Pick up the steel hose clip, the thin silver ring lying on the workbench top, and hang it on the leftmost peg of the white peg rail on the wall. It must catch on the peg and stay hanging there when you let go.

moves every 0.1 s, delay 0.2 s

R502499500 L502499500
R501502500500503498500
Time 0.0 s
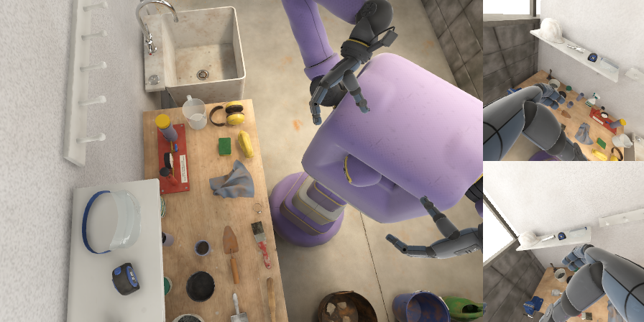C571 R553646323522552417403517485083t517489604i526592607m507592607e534648423 L588658266457561566555460573083t517511604i526408607m507408607e667672223

R499506500500506494500
R498510500501510490500
R496513500501512487500
R495514500501513487500
R495515500502514486500
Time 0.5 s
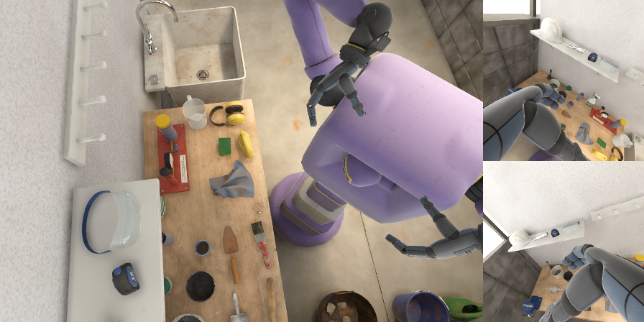C571 R552648323519550416404526493083t517489604i526592607m507592607e536648423 L588658266457562566555460573083t517511604i526408607m507408607e667672223

R495515500502514486500 L502499501
R495515500502513486500
R495514500501513486500
R494515500501513486500
R494515500502513486500
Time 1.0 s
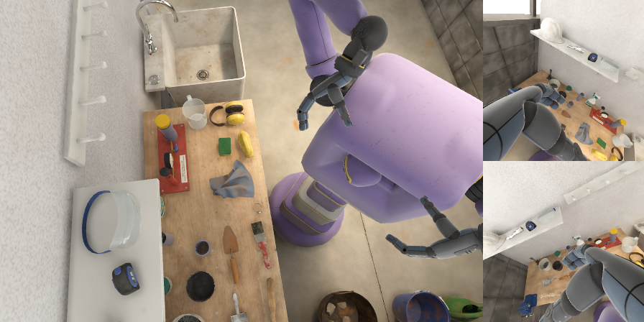C571 R547658322510548413417552519083t517489604i526592607m507592607e538645422 L588658266457561566555460573083t517511604i526408607m507408607e667672223

R495515500502513486500
R495515500501513486500
R494515500501513486500
R494515500502513486500
R494516501502512486500
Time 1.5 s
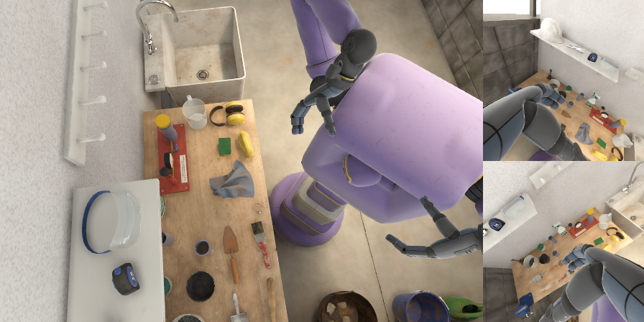C571 R543666322502548413440571538083t517489604i526592607m507592607e539643420 L588658266457562566555460573083t517511604i526408607m507408607e667672223

R494516501501512485500
R493516501501512485500
R493517501502513485500
R494517501502513486500
R494518500501512486500
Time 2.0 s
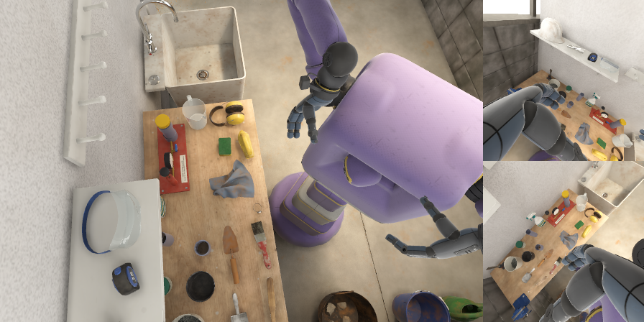C571 R539675322496551414469581549083t517489604i526592607m507592607e537643419 L588658266457562566555460573083t517511604i526408607m507408607e667672223

R493518500501512485500
R493519501501512485500
R493520502501512485500
R494521502501512485500
R493521502500512485500
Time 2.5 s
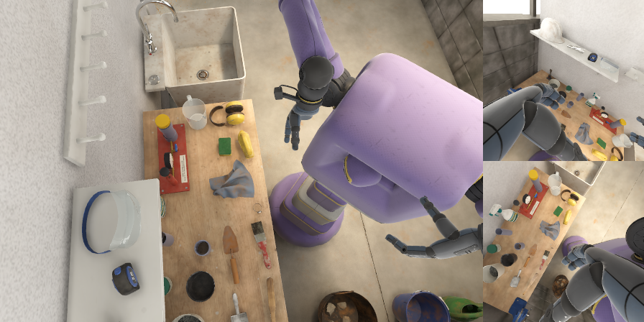C571 R534685322491555417504584554083t517489604i526592607m507592607e532645417 L588658266457562566555460573083t517511604i526408607m507408607e667672223

R493522501500513485500
R493523502501513485500
R493525502501512486500e483516500
R493526502500512486500e483518501
R493527502500512485500
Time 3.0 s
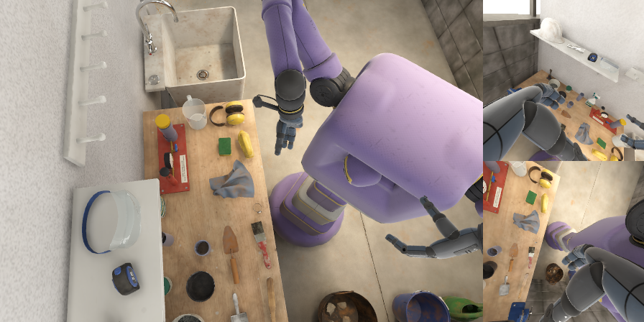C571 R529699323488559420543576549083t517489604i526592607m507592607e525650417 L588658266457562566555460573083t517511604i526408607m507408607e667672223

R494528502500512485500
R494531502500512485500
R494532502500513486500
R494534502500513486500
R494536502499513486500
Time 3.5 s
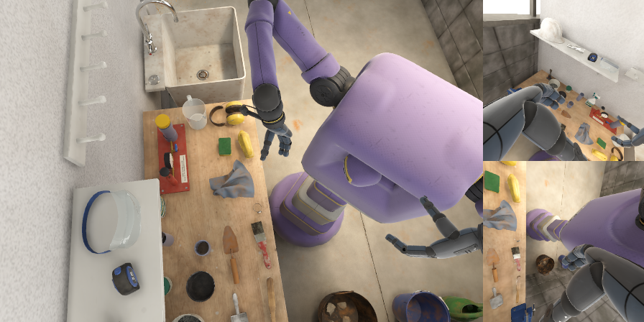C571 R525714324488562422569561538083t517489604i526592607m507592607e517661419 L588658266457562566555460573083t517511604i526408607m507408607e667672223

R494539502499513486500
R495540502500513486500
R496542502500513486500
R496545502500513486500
R496547502500513487500
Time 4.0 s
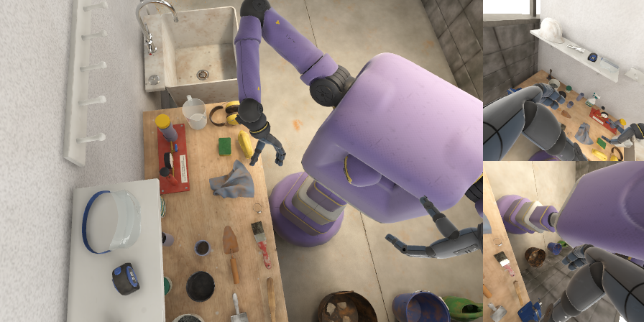C571 R520737324486565425591537515083t517489604i526592607m507592607e512672420 L587658266457562566555460573083t517511604i526408607m507408607e667672223

R497548502500514487500
R498549502501514486500
R498551501501514486500
R498553501500514487500
R499553501500514487500t500501500i500499500m500499500
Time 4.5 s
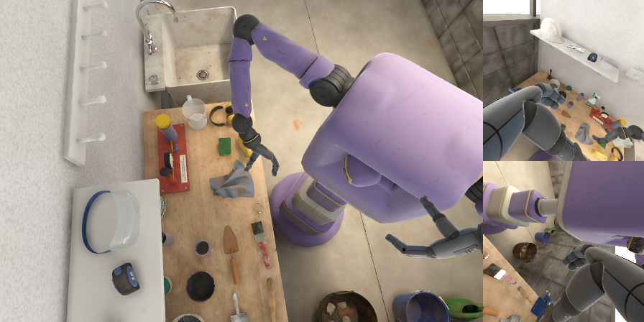C571 R518764325485568429599512491083t517489604i526592607m507592607e506688419 L588658266457562566555460573083t517511604i526408607m507408607e667672223

R500552501501513487500t500504501i500495500m500495500
R501552501502513487500
R501552500502514487500t500507501i500495500m500495500
R501552500501514487500i500495500m500495500
R501551500501514487500t500503501i500499500m500499500
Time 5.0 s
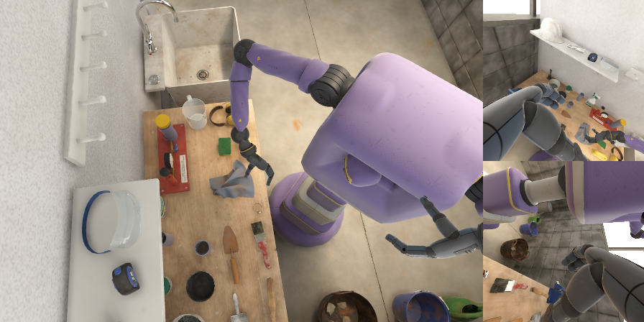C571 R517793325486573433593488467079t517492605i526588607m507588607e505713417 L588658266457562566555460573083t517511604i526408607m507408607e667672223

R502549500501514486500t500508501i500494500m500497500
R502546500501513486500t500501500i500499500m500499500
R502545500502513487500t500507500i500494500m500497500
R502544500502514487500t500512500i500490500m500495500
R502542499502514486500t500497499i500499500m500499500
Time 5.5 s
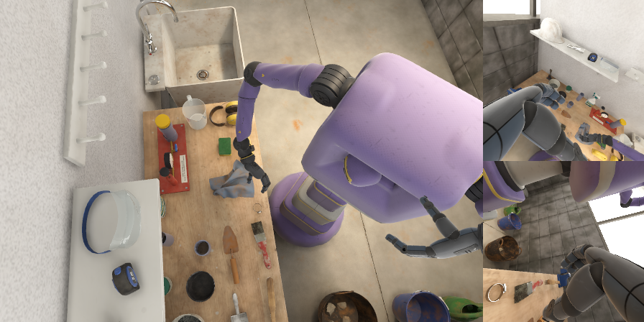C571 R517820325489578438576466445067t517500606i526583607m507583607e515738413 L588658266457562566555460573083t517511604i526408607m507408607e667672223

R502538500502513487500i500502500m500502500
R502534500501512488500
R501528500501511489500t500496500
R501521500501509491500
R501512500501505495500
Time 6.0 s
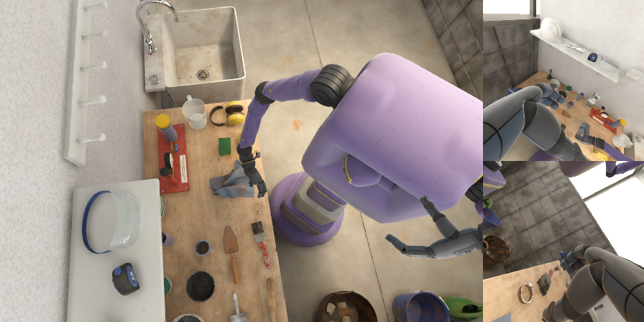C571 R518840324494581441553453430067t517499605i526582607m507582607e526756404 L588658266457562566555460573083t517511604i526408607m507408607e667672223

R501504500
R501500501
hold
hold
hold
hold
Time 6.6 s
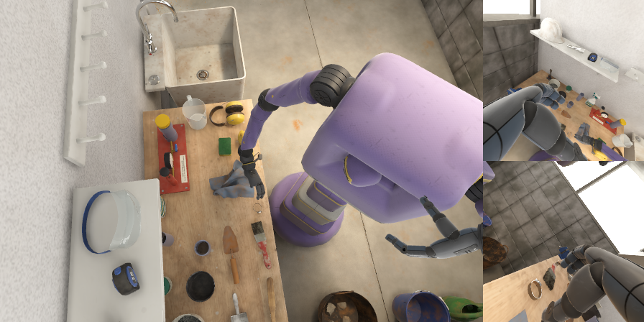C571 R518847324497582443542449425069t517498606i526582607m507582607e530761399 L588658266457562566555460573083t517511604i526408607m507408607e667672223

R502498500
hold
R502498501
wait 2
R502500497502504499500i500499500
R502501493505508497500i500500499
R503502490507511496500i500500499
